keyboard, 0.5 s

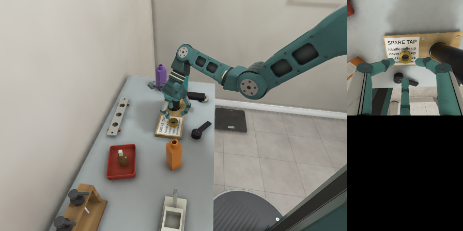R 10 607 611, 0 100 0, 66 0 75, 55, tips 0 -36 153, 31 18 153, -31 18 152. Base. Camera 713, 1 72 69, 100 -1 0

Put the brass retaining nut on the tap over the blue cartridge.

> f22 x1
